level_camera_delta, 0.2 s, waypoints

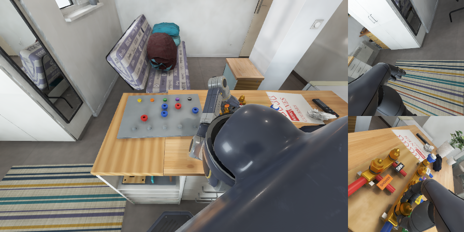R 311 563 547, 0 100 0, 99 0 14, 24, tips 16 28 124, 24 66 125, 6 67 125, -10 42 56, -22 41 51. L -508 484 -37, 0 100 0, 71 0 -71, 96, tips 15 12 123, 21 -106 124, 4 -106 125, -13 -107 122, -28 -104 102. Base. Head -45 48. Camera 1549, 0 74 67, 100 0 0

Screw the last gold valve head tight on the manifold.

R500500498500470501503t500498500i500503500m500503500r500499500l500500500 L500500499500500500500 B500500500 E504499
